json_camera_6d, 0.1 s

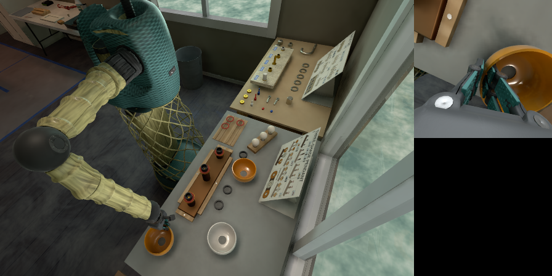R -220 450 1056, 9 60 80, -26 79 -56, 9. Base. Camera 1144, -10 -60 -80
{"arm": {"position": [-0.220, 0.450, 1.056], "rotation": [0.962, 0.152, -0.228, -0.257, 0.786, -0.562], "gripper": 0.009}, "base": [0.000, 0.000, 0.000]}

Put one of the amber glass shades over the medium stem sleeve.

{"arm": {"position": [-0.220, 0.449, 1.055], "rotation": [0.962, 0.151, -0.228, -0.257, 0.786, -0.563], "gripper": 0.000}, "base": [0.000, 0.000, 0.000]}
